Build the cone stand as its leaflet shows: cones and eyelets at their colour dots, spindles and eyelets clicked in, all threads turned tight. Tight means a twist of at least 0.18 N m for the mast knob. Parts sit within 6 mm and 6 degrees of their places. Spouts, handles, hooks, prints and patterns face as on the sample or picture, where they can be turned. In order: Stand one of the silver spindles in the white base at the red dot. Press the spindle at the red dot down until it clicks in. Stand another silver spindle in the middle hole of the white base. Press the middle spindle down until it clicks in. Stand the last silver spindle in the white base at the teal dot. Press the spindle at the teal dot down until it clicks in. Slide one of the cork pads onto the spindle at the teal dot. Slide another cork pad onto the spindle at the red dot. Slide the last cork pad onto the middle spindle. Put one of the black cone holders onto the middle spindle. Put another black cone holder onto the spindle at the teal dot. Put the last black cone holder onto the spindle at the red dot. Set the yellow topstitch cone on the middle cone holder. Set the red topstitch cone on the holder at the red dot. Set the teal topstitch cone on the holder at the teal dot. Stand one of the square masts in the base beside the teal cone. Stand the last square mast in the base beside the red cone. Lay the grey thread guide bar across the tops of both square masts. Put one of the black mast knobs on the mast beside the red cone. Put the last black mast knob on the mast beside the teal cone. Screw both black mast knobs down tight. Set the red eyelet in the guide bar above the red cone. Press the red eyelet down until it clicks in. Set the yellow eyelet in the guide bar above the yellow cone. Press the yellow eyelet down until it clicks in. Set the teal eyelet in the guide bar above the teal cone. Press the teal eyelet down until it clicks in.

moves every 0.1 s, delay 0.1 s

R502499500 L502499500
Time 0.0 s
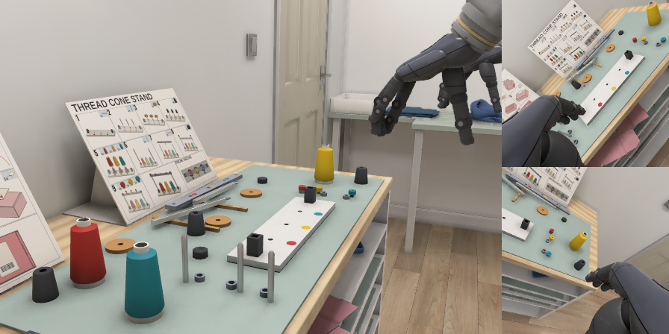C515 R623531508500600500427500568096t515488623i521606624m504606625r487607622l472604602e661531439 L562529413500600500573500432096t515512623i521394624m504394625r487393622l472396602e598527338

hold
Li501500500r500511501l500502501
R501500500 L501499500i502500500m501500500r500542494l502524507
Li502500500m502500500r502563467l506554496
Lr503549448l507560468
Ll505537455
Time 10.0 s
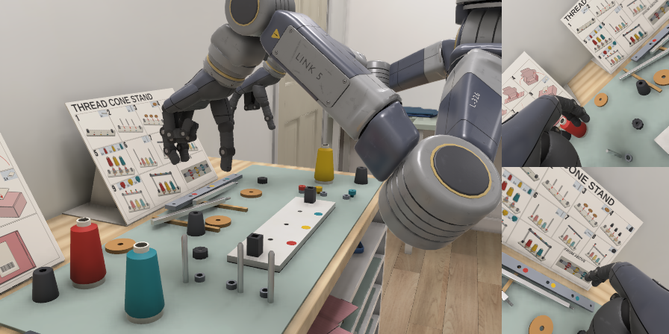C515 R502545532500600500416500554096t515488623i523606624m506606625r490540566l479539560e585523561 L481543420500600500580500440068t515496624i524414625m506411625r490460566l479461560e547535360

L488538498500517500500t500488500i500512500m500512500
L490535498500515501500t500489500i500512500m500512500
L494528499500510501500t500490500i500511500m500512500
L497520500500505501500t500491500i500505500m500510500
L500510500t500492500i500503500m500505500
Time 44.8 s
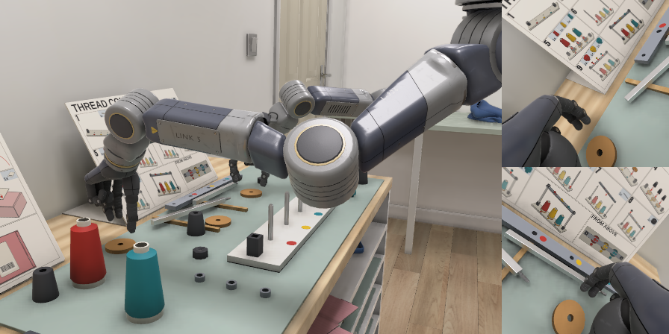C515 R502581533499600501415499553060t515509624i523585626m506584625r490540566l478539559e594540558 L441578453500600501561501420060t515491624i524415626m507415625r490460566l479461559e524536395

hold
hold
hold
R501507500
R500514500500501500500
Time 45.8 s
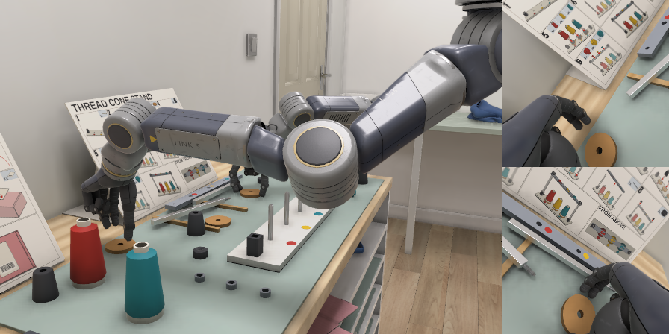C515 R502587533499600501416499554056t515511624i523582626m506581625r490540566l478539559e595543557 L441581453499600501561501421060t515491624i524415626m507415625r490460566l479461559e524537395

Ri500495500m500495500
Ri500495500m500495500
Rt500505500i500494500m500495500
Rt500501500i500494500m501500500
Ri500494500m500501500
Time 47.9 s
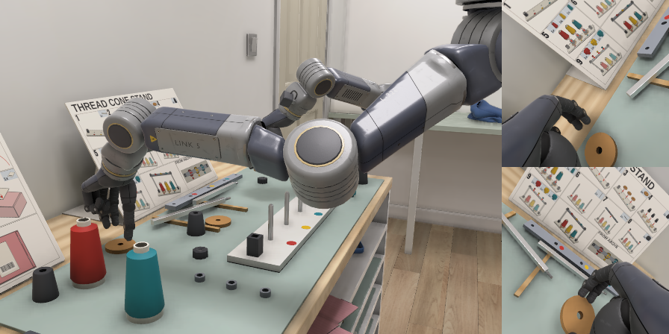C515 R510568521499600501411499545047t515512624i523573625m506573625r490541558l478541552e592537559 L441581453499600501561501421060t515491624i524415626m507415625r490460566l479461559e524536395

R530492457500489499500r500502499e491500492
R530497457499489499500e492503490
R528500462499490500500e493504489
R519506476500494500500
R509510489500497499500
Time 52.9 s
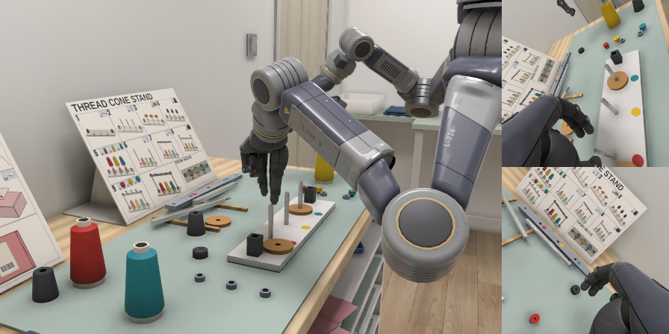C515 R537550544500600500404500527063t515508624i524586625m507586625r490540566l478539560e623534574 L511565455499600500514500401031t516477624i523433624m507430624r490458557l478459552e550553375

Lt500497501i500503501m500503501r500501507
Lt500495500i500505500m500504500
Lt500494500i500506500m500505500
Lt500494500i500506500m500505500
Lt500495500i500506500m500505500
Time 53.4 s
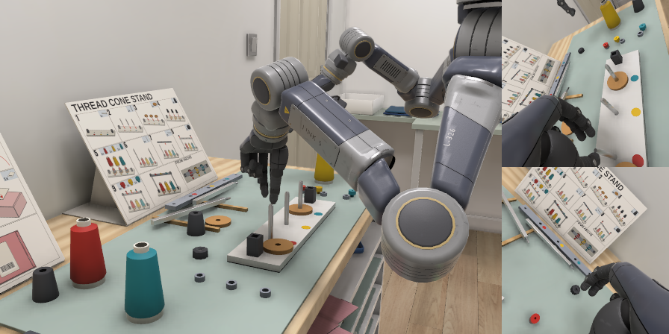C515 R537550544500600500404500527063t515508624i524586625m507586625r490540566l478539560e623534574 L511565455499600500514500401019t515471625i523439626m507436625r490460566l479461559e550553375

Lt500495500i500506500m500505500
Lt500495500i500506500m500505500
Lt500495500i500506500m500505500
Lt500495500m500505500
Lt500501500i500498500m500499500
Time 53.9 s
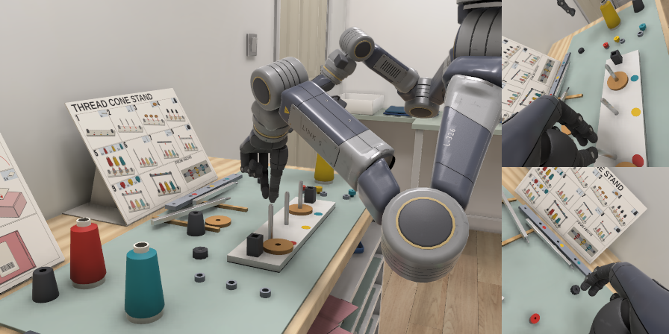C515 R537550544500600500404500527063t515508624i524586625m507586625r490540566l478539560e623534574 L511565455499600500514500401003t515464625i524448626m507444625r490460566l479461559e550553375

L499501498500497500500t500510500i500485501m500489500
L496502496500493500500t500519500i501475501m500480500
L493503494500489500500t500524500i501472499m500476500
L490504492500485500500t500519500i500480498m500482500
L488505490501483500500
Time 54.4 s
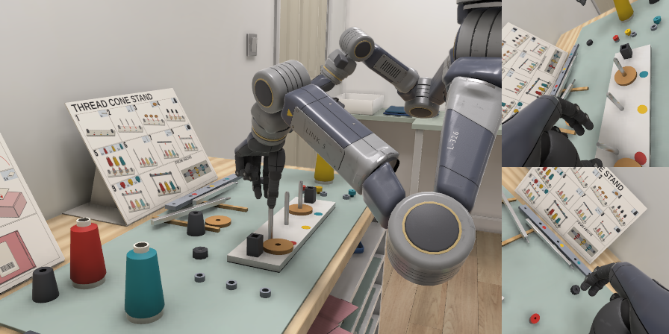C515 R537550544500600500404500527063t515508624i524586625m507586625r490540566l478539560e623534574 L508566453500600500526500404047t515484625i524422627m507422625r490460566l479461559e552554375

L488505490501482501500
L489505490500482501500
L491505491500482500500
L496505492500482500500
L502505493500482500500e514509504
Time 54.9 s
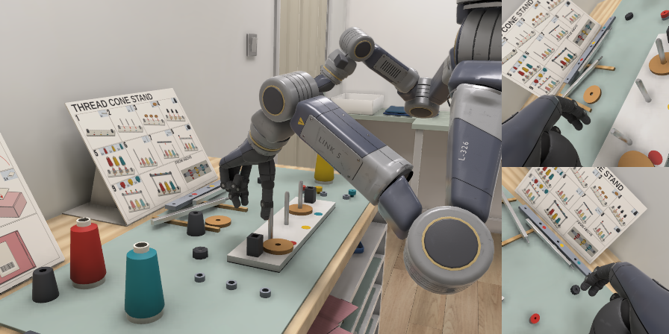C515 R537550544500600500404500527063t515508624i524586625m507586625r490540566l478539560e623534574 L501569448499600501557501418060t515491625i524416625m507416625r490460566l479461559e558559377

L509505494500482500500
L514505495500482500500
L516505497500482500500
L517505497500482500500
L517506496500483500500
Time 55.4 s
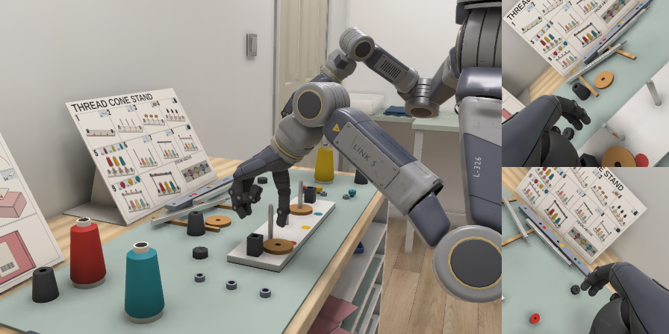C515 R538550544500600500404500527063t515508624i524586625m507586625r490540566l478539560e623534574 L507572445499600501582501443060t515491625i524416625m507416625r490460566l479461559e569566382

L516506496499484500500e525511518
L511508498499488500500e520507513
L506511498500494500500
L503509499500498500500
hold
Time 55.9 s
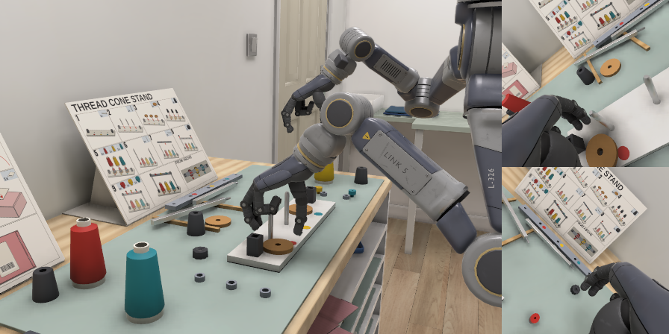C515 R538550544500600500404500527063t515508624i524586625m507586625r490540566l478539560e623534574 L513577444499600501593501462060t515491625i524416625m507416625r490460566l479461559e583571390

hold
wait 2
L501500499
L501500498
hold
hold
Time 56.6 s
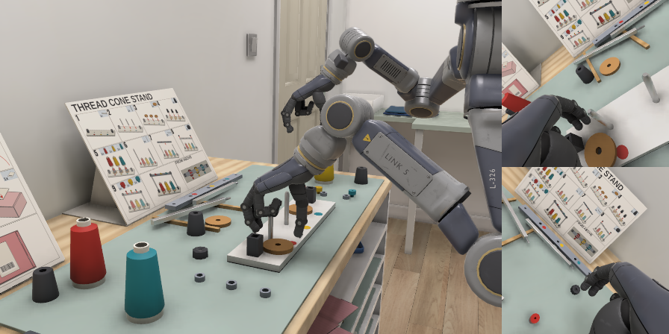C515 R538550544500600500404500527063t515508624i524586625m507586625r490540566l478539560e623534574 L513577444499600500592501462060t515491625i524416625m507416625r490460566l479461559e584571390

L500507499e500497490
L499515499e500492479
L499516499e500491479
L500512500t500497500i500504500m500504500e499493484
L501508500t500496500i500505500m500505500e498494487
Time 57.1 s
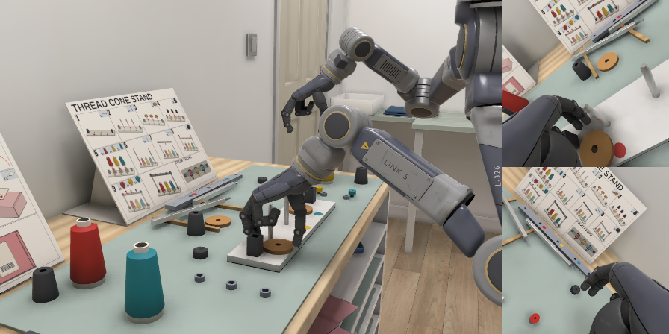C515 R538550544500600500404500527063t515508624i524586625m507586625r490540566l478539560e623534574 L512582444499600500593501462060t515491625i524416625m507416625r490460566l479461559e584568383

L502505500i500505500m500505500e497495490
Lt500496500i500505500m500505500e498497494
Li500505500
Li500505500m500505500
Lt500496500i500505500m500505500
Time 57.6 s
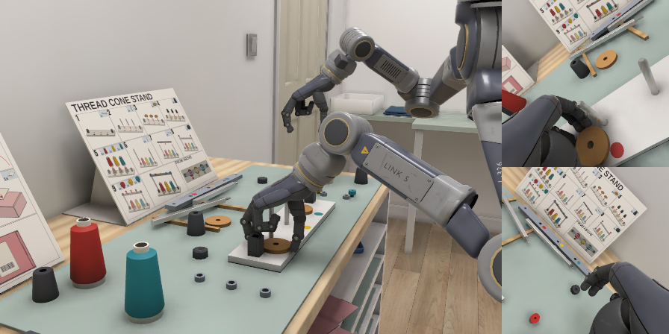C515 R538550544500600500404500527063t515508624i524586625m507586625r490540566l478539560e623534574 L512584444498600501593502462052t515488625i524421626m507419625r490460566l479461559e583566378

Li500505500m500505500
Lt500500499i500506500m500505500
Li500501500m500505500
L501503499t500497500i500502500m500501500
Lt500491499i499503499m500502499r500500498l500500498
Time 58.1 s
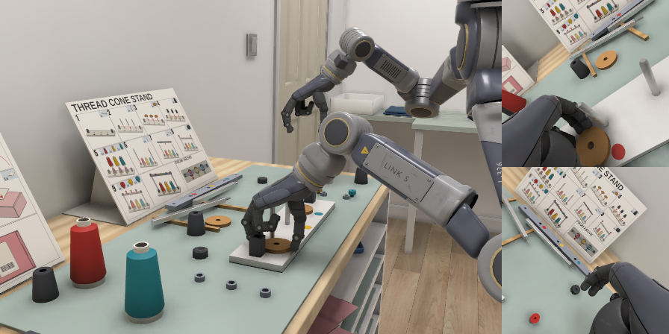C515 R538550544500600500404500527063t515508624i524586625m507586625r490540566l478539560e623534574 L512584444498600501593502462049t515488624i524424626m507424625r490460566l479461559e583566378

Lt500489499i499504499r500500497
Li499505499m500504499r500500497l501500497
Lr500500497
L501501499r500500497l501499498
L501494499r500500497l500500498e492498497
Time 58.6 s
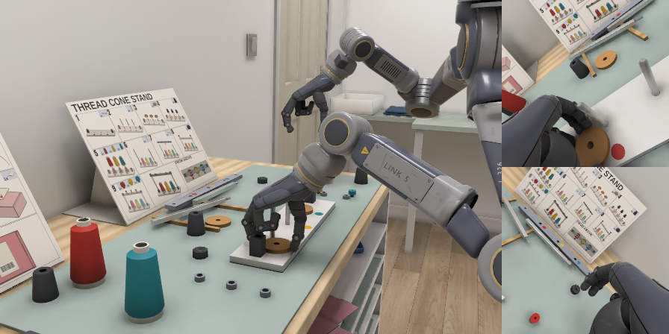C515 R538550544500600500404500527063t515508624i524586625m507586625r490540566l478539560e623534574 L512584444498600501592502462048t515487624i524424625m507424625r490460562l479461556e583566378

L501485499e483495494
L501476499500503500500r500499497l500500498e480496496
L501471499500507500500e477496498
L501466500499511500500e470492495
L500464501499515499500r500499499l500499499e464485491
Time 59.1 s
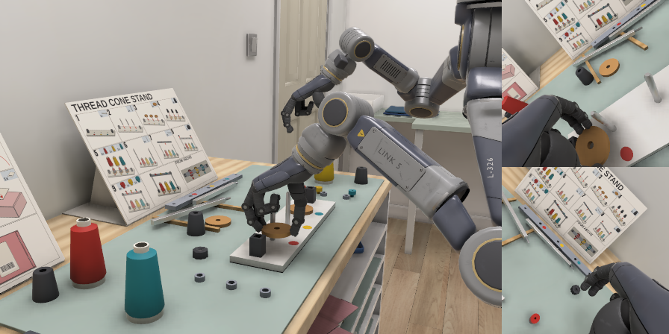C515 R538550544500600500404500527063t515508624i524586625m507586625r490540566l478539560e623534574 L512575444499600501590501457047t515486624i524425625m507424625r490459558l479460553e575564377

L500471504500517499500e467483490
L499481507500516500500e475485491
L498490509500516500500r499499499l500499499e483490495
L498496511500516500500e488496502
L497500515500514500500e486498505
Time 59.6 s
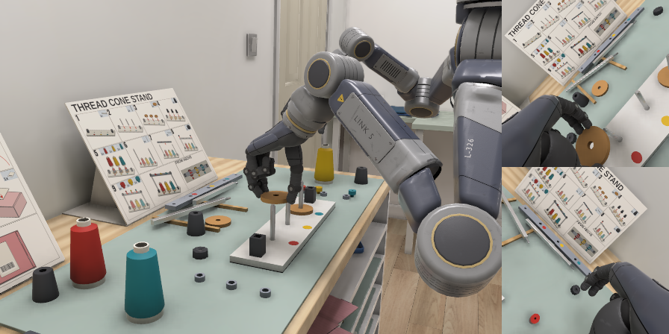C515 R537550544500600500404500527063t515508624i524586625m507586625r490540566l478539560e623534574 L512562447499600500574500432047t515486624i524425625m507424625r490458557l478459552e559557373

L496501518500511500500
L497506513501506500500
L499510507501502500500
L501507502
hold
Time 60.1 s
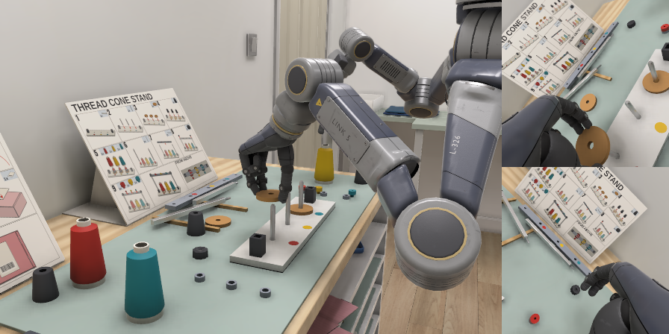C515 R537550544500600500404500527063t515508624i524586625m507586625r490540566l478539560e623534574 L510564454500600500561500421047t515486624i524425625m507424625r490458557l478458552e555557376

hold
hold
L502502499499500501500
L504504498498500501500
L504505498
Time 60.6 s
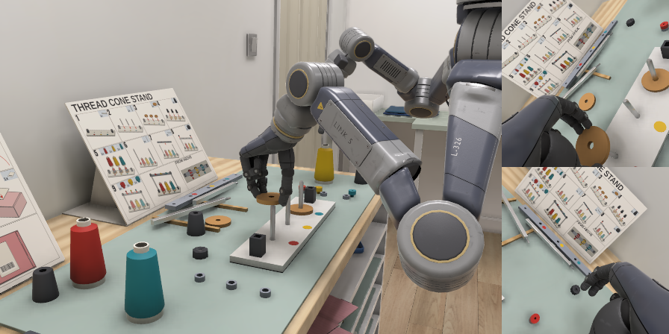C515 R537550544500600500404500527063t515508624i524586625m507586625r490540566l478539560e623534574 L510565454499600500561500421047t515486624i524425625m507424625r490458557l478458552e556557376

L503507499
L501513500
L500520500
L501525500
L501528499e521509503
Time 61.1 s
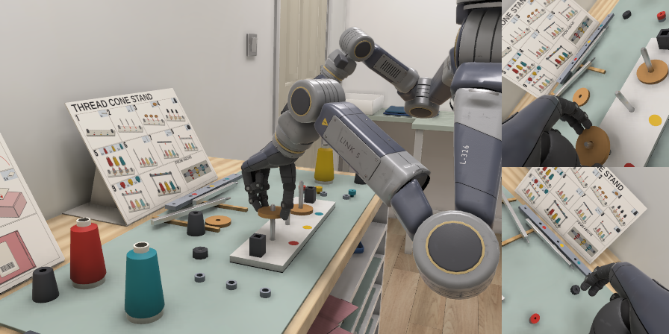C515 R537550544500600500404500527063t515508624i524586625m507586625r490540566l478539560e623534574 L511573454499600499561499421047t515486624i524425625m507424625r490458557l478458552e561560377

L501525499
L501519499t501494500i500504500m500503500
L501511500t500498500i500501500m500501500
L501505499t500501500i500499500m500499500
Lt500502500i500498500m500498500
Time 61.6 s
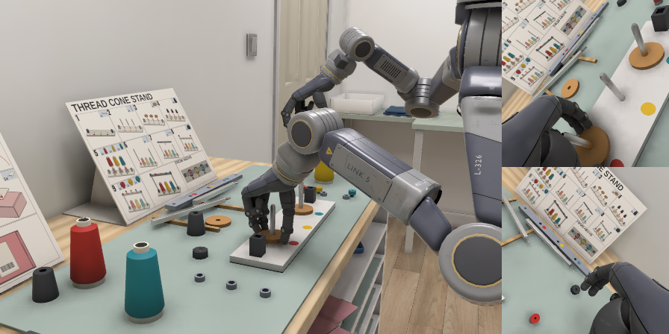C515 R538550544500600500404500527063t515508624i524586625m507586625r490540566l478539560e623534574 L511584454499600498561499421048t515487624i524424625m507424625r490458557l478458552e570564378

L501500500t500503500i500496500m500496500
Lt500504500i500495500m500496500
Lt500503500i500492500m500495500r500500502l500500502
Lt500501500i500493500r500502506l501502505
R500500498t500501500 L501498499t500499500i500494500l500501503
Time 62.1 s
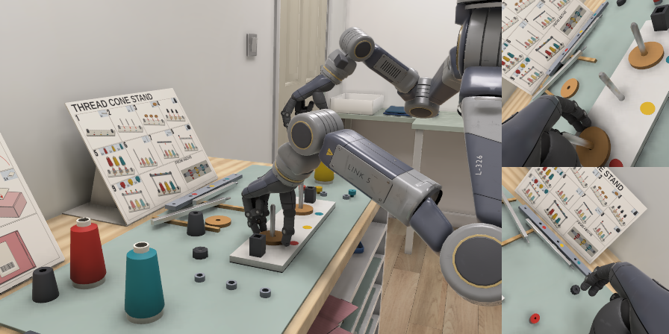C515 R538550544500600500404500527063t515508624i524586625m507586625r490540566l478539560e623534574 L511584454499600499561500421058t515491624i524418625m507418625r490458558l478459553e571564378

R495503492t500505500i500498500m500498500r500500499l501500499 L501490499i500496500r500500504l501502504
R488506484t500501500m500499500r500500501l501500500 L501480500i499500500r500499503
R480510475500499500500t500504500i500498500m500498500r500500499 L500470500i500502500r500500502l501501503
R474514467t500499500m499500500r500500501 L499463498r500500502
R471516463e463499486 L494462491500499500500
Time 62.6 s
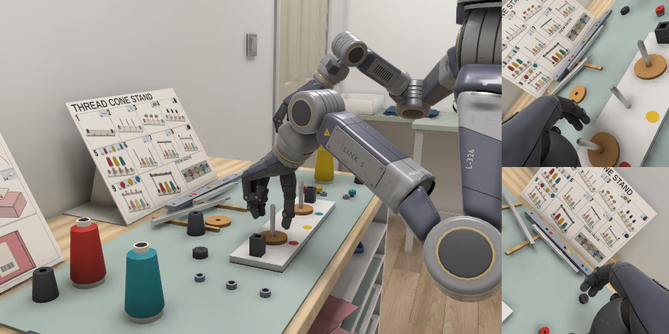C515 R530554536500600500403500526058t516511625i524584625m507584625r490540566l479539559e616535572 L511574454499600499561499421059t515490624i523415625m507417625r490459565l479461559e565562377

R470516462500499501500e463498484 L488467483500496500500t500495500i500504500m500504500r500501501l500500501
R470515462e464500480 L480476473500494500500i500505500m500505500
R470516462500499501500m501500500e464500477 L473483465500493500500t500495500i500505500m500505500
R470516462e466499475 L470486461501492500500t500496500i500505500m500505500
R470515462500499501500e467499472 L470486462501492500500t500496500i500505500
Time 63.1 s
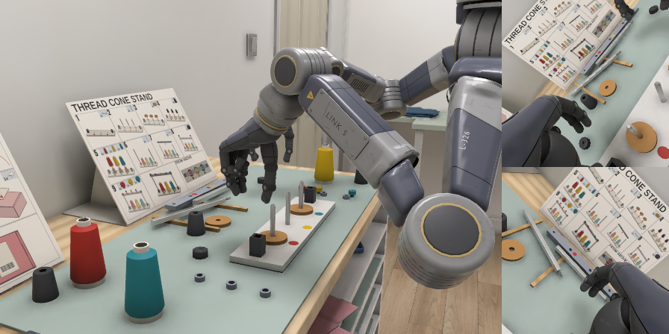C515 R512563515500600500403500524060t515510624i524584625m506585625r490540566l479539560e595535563 L500560441499600499569500427049t515485624i524421625m507422625r490460566l478461560e555554372

R470515462e469498471 L471486462500491500500t500499500i500501500m500501500
R470516463500499501500e471497469 L471486463500492500500t500495500i500503500m500503500r500500499l501499499
R470516464e473496467 L472487464500492500500t500499500i500501500m500501500r500499500l501500500
R470515464500499501500e474495464 L475488467500493500500t500495499i500504499m500503499r500500499l500500499
R471514465500499501500e477495463 L481490474500494500500t500501500i500501500m500499500r500500501l500500501
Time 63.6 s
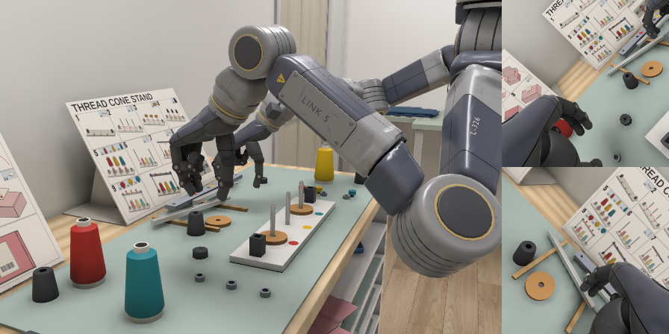C515 R494573495500600500403500523060t515510624i524584625m507585625r490540566l479539560e577533546 L482553421500600499579499439040t515481624i524425625m507426625r490460566l479461559e552546366

R474514468500499501500e481495464 L488492483500496501500t500501500i500499500
R483514479 L495496492500498501500
R493513491 Li500499500
R499508499
hold
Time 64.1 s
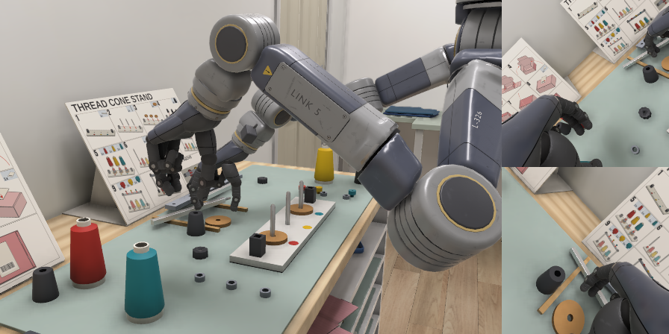C515 R484581483499600501402499521060t515510624i524584625m507585625r490540567l479539560e569532531 L477550414500600500582500443041t515481624i524425625m507425625r490460566l479461560e551543364

L501499501
hold
hold
hold
L502499502
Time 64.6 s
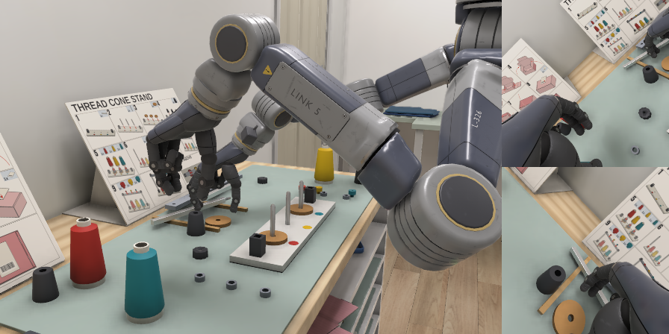C515 R483581483499600501402499522060t515510624i524584625m507585625r490540566l479539560e569532531 L477550414500600500582500443041t515481624i524425625m507425625r490460566l479461560e551543364

L502498502
hold
R501499500
hold
hold
R501507500
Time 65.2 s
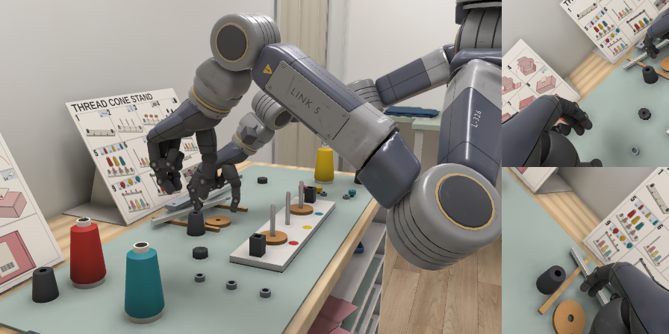C515 R483581483499600500402499522060t515510624i524584625m507585625r490540566l479539560e569532531 L477550414500600500582500443041t515481624i524425625m507425625r490460566l479461560e550543364

R501514500
R502515500
R502512500t500504500i500496500m500496500
R501508501t500505500i500495500m500495500
R501504500i500495500m500495500
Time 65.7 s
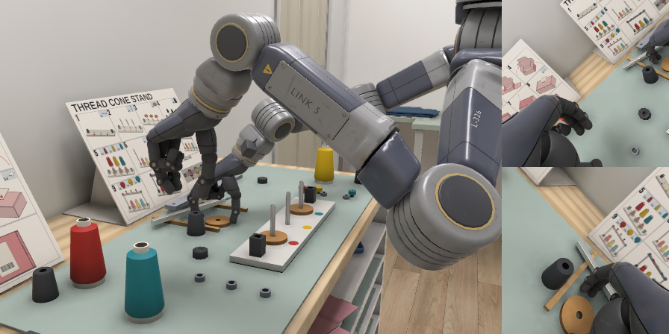C515 R483587483499600501402499522056t515511625i524582625m507583625r490540567l479539560e570534530 L477550414500600500582500443041t515481624i524425625m507425625r490460566l479461560e550543364

Rt500504500i500495500m500495500
Rt500504500i500495500m500495500
R501502501t500505500i500495500m500495500
Rt501500500i500495500m500495500
R501502501500500501500t500502500i500499500m500499500
Rt501507499i500498499m500499499r500500498l500500499
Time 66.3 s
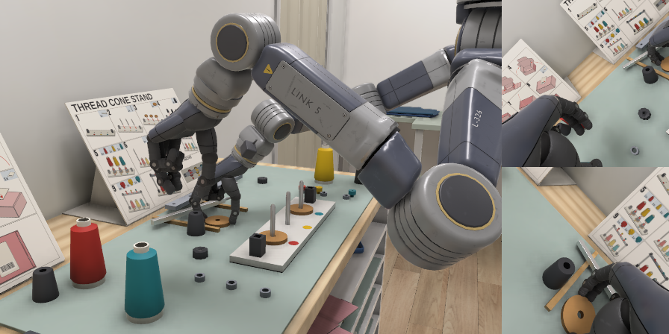C515 R483587483499600500402499521048t515512625i524575626m507575625r490540567l479539560e570535530 L477550414500600500582500443041t515481624i524425625m507425625r490460566l479461560e550543364

Rt501510499m500498499r500500497l500500497
Rr500500497
Rt501510500i499497500r500500497l501500497
Ri499496500m500497500r500500497
Rr500500497l500500498
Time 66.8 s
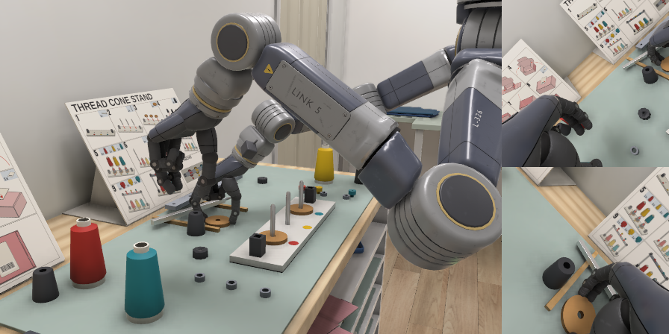C515 R483587483499600500402499521048t515512624i524574625m507575625r490540563l479539556e570535530 L477550414500600500582500443041t515481624i524425625m507425625r490460566l479461560e550543364

Rt501510499r500500497l500500498
R502501501
R502494501t501511499m499497499r500501498l500501498
R502486501
R506477499500499501500e497491506
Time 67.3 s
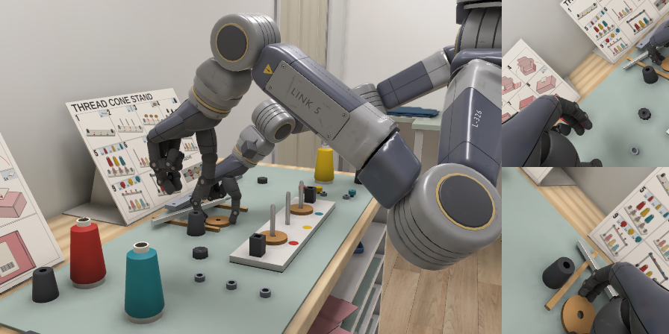C515 R484587483499600500402499521047t515513624i523574625m507575625r490540559l479540553e570535530 L477550414500600500582500443041t515481624i524425625m507425625r490460566l479461560e550543364

R512473498500498500500i500495499m500496499r500501499l500501499
R520468496500497500500
R526465494500497500500
R531466494500496500500t500510499r499501499
R536470493500495499500e502494513
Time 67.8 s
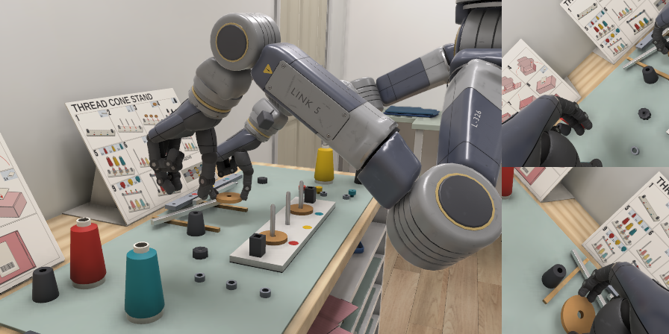C515 R491572481498600500402498518047t515513624i524574625m506575625r490541558l478541552e570531535 L477550414500600500582500443041t515481624i524425625m507425625r490460566l479461560e550543364

R542479491500494499500e504497512
R545488490500494499500e506502510
R544495490500495499500e507506507
R540500491500495499500e507508505
R526506494500496499500
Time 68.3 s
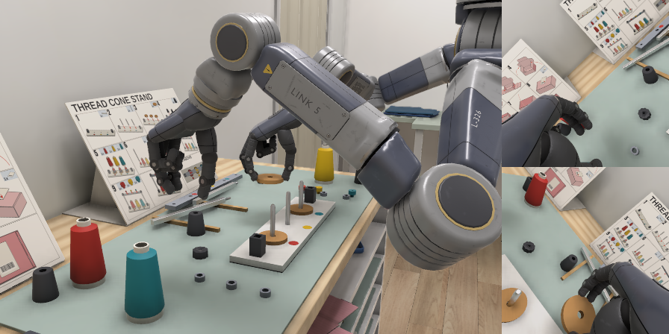C515 R513562475498600500400498508047t514513624i524574625m506575625r490542557l478541552e573532542 L477550415500600500582500443041t515481624i524425625m507425625r490460566l479461560e550543364

R512510497
R504508499
hold
R501500501
hold
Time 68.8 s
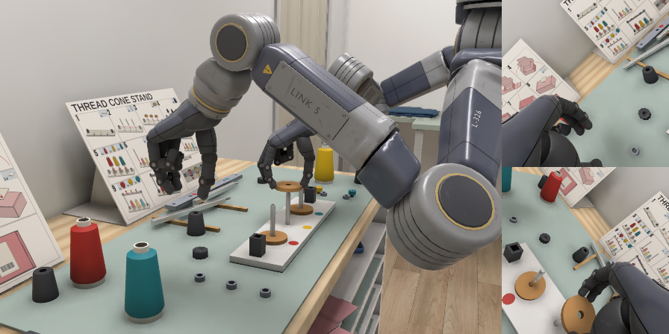C515 R519565473499600500400499504047t514513624i524574625m506575625r490542557l478541552e576535542 L477550415500600500582500443041t515481624i524425625m507425625r490460566l479461560e550543364

hold
R501503500
R501506499501500500500
R501508499
R501510500
R502515501
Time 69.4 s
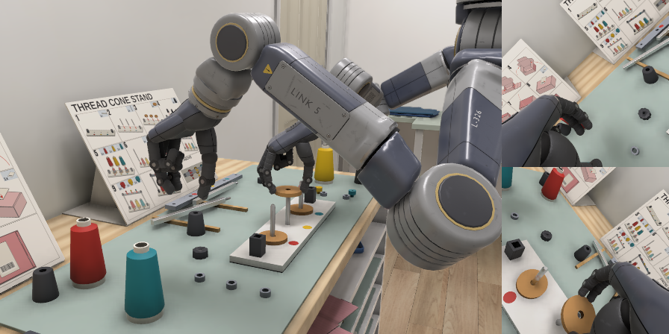C515 R519568472500600501400500504047t514513624i524574625m506575625r490542557l478541552e576535542 L477550414500600500582500443041t515481624i524425625m507425625r490460566l479461560e550543364

R502521501
R501525500e506508501
R501525500
R501520501
R501514501t500507499i500496499m500497499
